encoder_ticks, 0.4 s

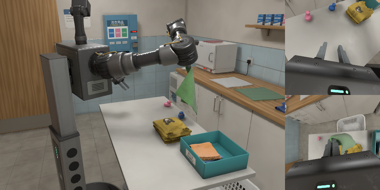R joints 111 58 -81 116 -80 -5 -18, 575 -327 1242, 60 19 -78, -10 -95 -31, 3. L joints 83 63 -111 128 -20 -13 75, 457 194 994, 35 -66 -67, -89 -45 -2, 35. Torso joints 814. Base. Camera -433 -1229 1533, 56 76 -34, 80 -60 -2
3306,2703,1123,3365,1142,1993,1840,3,2997,2761,785,3506,1820,1900,2896,35,814,0,0,2048

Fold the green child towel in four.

3395,2573,976,3321,1222,2052,1943,0,2956,2758,793,3516,1890,1866,2877,35,814,0,0,2048
